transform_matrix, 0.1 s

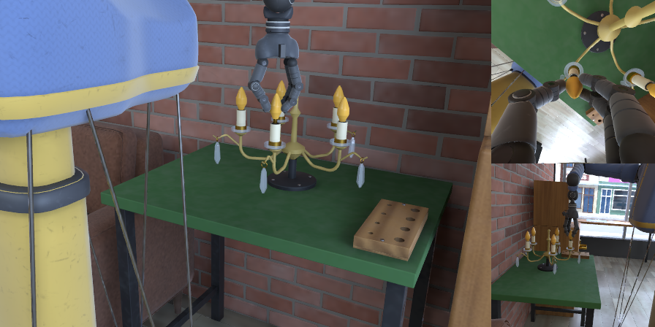R 553 -120 270, -1 -1 -100, 73 -68 0, 21, tips 0 -23 177, 15 20 178, -15 21 179. Base. Camera -544 -728 520, 80 51 -32, 54 -84 2
matrix: 0.682 0.732 -0.006 0.553 0.731 -0.682 -0.012 -0.120 -0.013 0.004 -1.000 0.270; gripper: 0.021; thumb: 0.000 -0.023 0.177; index: 0.015 0.020 0.178; middle: -0.015 0.021 0.179
base: 0.000 0.000 0.000

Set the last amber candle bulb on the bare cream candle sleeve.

matrix: 0.682 0.731 -0.004 0.553 0.731 -0.682 -0.011 -0.120 -0.011 0.004 -1.000 0.263; gripper: 0.006; thumb: 0.000 -0.014 0.174; index: 0.015 0.014 0.176; middle: -0.015 0.012 0.176
